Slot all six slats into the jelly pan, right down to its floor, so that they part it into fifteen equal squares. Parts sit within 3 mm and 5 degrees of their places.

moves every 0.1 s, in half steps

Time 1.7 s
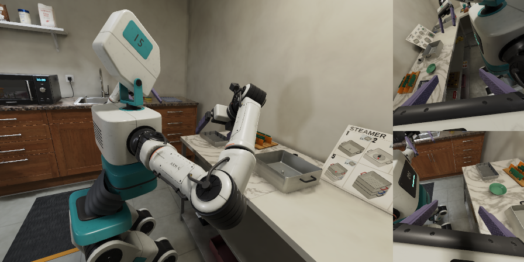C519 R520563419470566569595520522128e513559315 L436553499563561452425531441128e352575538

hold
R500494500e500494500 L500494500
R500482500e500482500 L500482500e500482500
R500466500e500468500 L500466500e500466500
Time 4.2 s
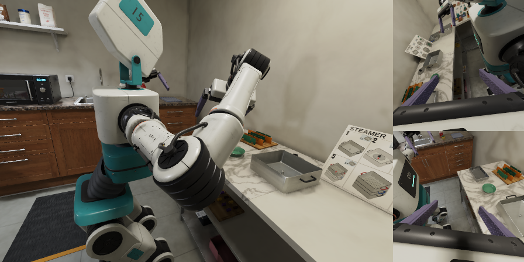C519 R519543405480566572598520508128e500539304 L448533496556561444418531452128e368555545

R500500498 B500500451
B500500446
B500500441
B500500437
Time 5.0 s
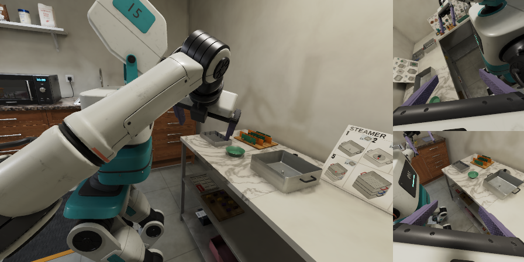C519 R506543368509566574594520471128e452539283 L476533480530561427406531487128e419554556

B500500421
B500500419
B500500417
B500500416
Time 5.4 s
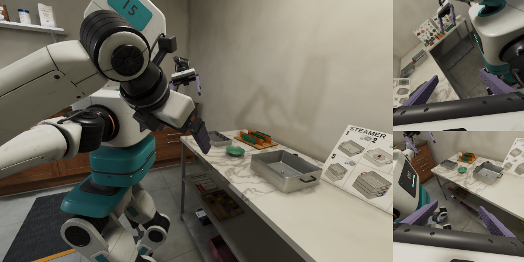C519 R492543348527566570583520448128e418539279 L489533464511561422405531511128e453554552

B500500416
B500500416
B500500415
B500500416
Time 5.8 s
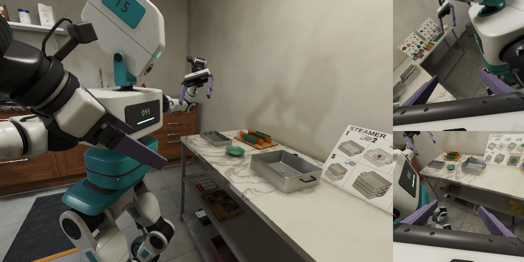C519 R471543332544566560567520429128e383539284 L499533445490561421411531535128e486554539

L500500498 B500500417
B500500418
L500500500 B500500420
B500500422
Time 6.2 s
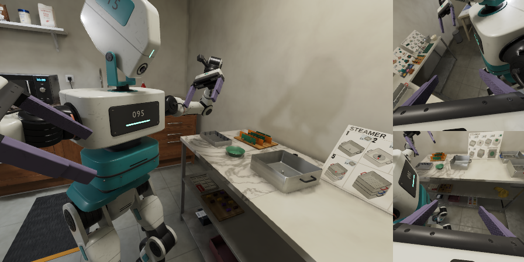C519 R449543322558566548548520414128e351539298 L503533424471561426423531556128e514554519

B500500425
B500500428
B500500431
B500500435
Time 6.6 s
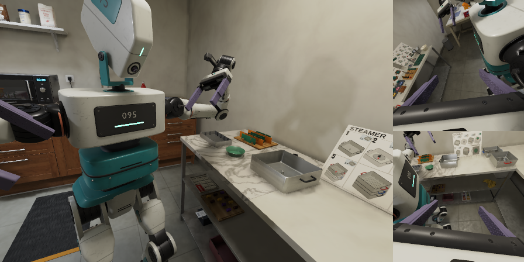C519 R428543318567566534528520406128e326539317 L503533406456561434437531571128e535554495

B500500439
B500500444
B500500448
L500500502 B500500453
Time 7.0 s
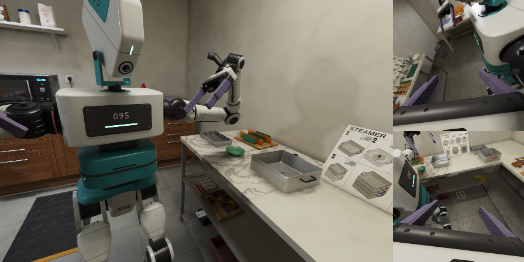C519 R411543319572566522512520403128e310539335 L500533392445561443450531581128e547554474

B500500458
B500500464
B500500469
B500500475
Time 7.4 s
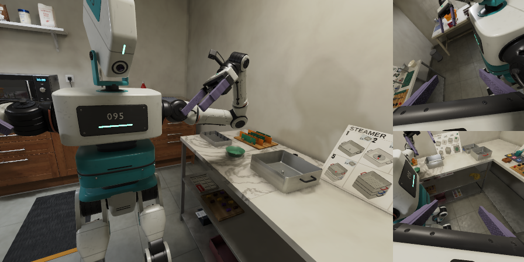C519 R400543320574566514501520402128e301539348 L497533384440561449458531586128e552554459

R502500500 B500500481
B500500487
B500500492
B499500497
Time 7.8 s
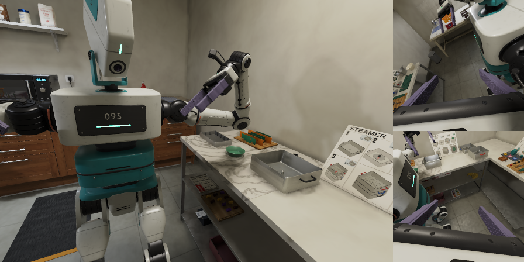C519 R397543321574566512498520402128e298539353 L496533382438561451461531587128e554554454

B496500498
L500500502 B491500495
B485500492
B479500489
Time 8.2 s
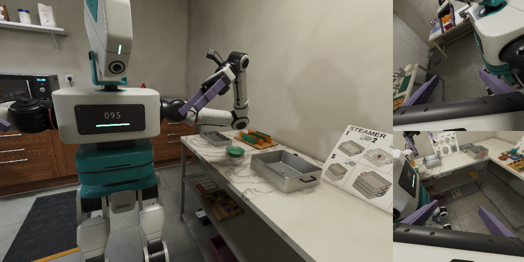C519 R394543326574566511496520402128e296539358 L493533385437561452463531588128e553555455

B474500486
B469501484
B464501481
B460501479
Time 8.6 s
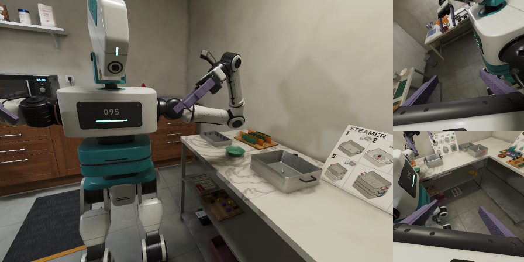C519 R384543341575566507491520402128e288539376 L486533394435561455468531589128e550555461

B456501476
B452501474
B448501472
L500498500 B444501471
